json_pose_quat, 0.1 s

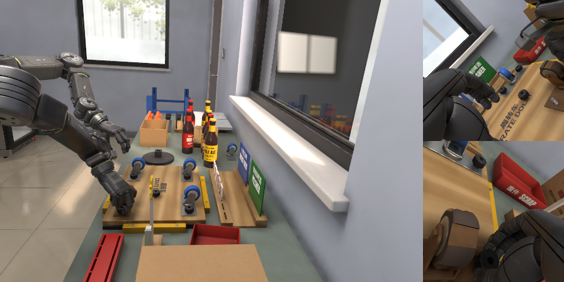R 541 -63 53, -1 -1 -100, 85 -53 0, 18, tips 16 23 104, 20 54 105, 5 53 105, -8 34 50, -18 33 45. L 496 144 154, 32 -19 -93, -80 47 -37, 50, tips 13 -8 105, 20 -71 106, 5 -70 105, -9 -34 56, -18 -33 50. Base. Camera 695 -810 519, 13 94 -31, 99 -11 6
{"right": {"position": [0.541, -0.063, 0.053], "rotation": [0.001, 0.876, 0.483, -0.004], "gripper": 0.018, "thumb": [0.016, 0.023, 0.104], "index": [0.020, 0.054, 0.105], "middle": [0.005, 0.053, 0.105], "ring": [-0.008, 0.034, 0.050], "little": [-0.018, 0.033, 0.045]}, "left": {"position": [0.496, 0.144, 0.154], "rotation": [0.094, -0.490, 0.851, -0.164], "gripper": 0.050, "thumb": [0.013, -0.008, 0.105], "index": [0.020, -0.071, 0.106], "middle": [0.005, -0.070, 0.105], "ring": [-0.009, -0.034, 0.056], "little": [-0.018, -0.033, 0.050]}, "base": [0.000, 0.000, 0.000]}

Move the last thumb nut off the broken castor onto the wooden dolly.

{"right": {"position": [0.543, -0.061, 0.053], "rotation": [-0.002, 0.853, 0.522, -0.001], "gripper": 0.003, "thumb": [0.015, 0.052, 0.091], "index": [0.018, 0.040, 0.100], "middle": [0.005, 0.040, 0.098], "ring": [-0.008, 0.035, 0.048], "little": [-0.017, 0.033, 0.044]}, "left": {"position": [0.496, 0.145, 0.154], "rotation": [0.094, -0.490, 0.851, -0.165], "middle": [0.005, -0.071, 0.105], "ring": [-0.009, -0.034, 0.055]}}
